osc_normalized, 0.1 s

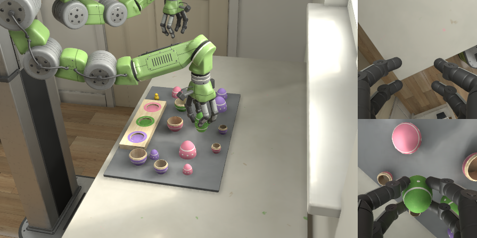R 569 -55 106, 1 0 -100, -78 63 -1, 19, tips 20 -16 145, 18 19 146, -18 19 146, -18 -19 146. L 340 514 156, 0 0 -100, -49 -87 0, 43, tips 18 30 147, 18 -29 146, -18 -29 146, -18 29 146. Base. Camera 800 -1234 946, -21 79 -57, 97 23 -3

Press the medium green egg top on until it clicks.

[-0.081, 0.147, 0.004, -0.002, 0.003, 0.025, 0.93, 0.000, 0.000, 0.000, 0.000, 0.000, 0.000, 0.000, 0.000, 0.000, 0.000, 0.000, 0.000, 0.000, 0.000, 0.000, 0.000, 0.000, 0.000, 0.30, 0.000, 0.000, 0.000, 0.000, 0.000, 0.000, 0.000, 0.000, 0.000, 0.000, 0.000, 0.000, 0.000, 0.000, 0.000]
